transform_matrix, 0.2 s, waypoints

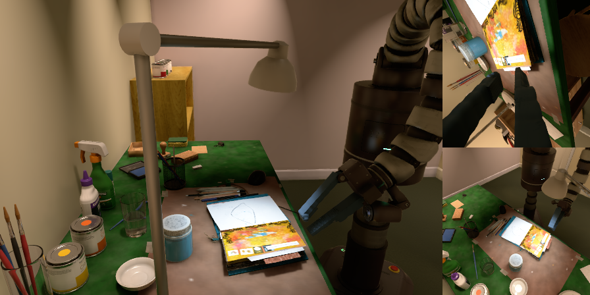R 656 -50 85, 57 -55 -61, -24 59 -77, 26. Camera 1293 143 523, -76 -55 -34, -59 81 0
matrix: -0.781 -0.245 0.574 0.656 -0.589 0.595 -0.548 -0.050 -0.207 -0.766 -0.609 0.085; gripper: 0.026

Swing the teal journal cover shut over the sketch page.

matrix: -0.756 -0.344 0.557 0.678 -0.650 0.489 -0.581 -0.029 -0.073 -0.801 -0.594 0.065
